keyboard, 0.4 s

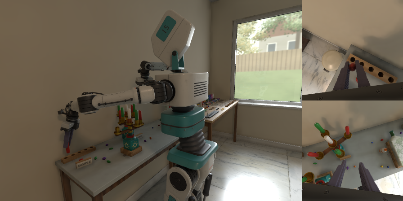R -71 175 1249, -13 95 28, 91 0 42, 41. L -551 414 933, -31 95 2, 6 0 100, 19. Base. Camera 528, -1 16 99, 100 4 0

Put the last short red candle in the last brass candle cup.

L> d71 r61 w5 x5
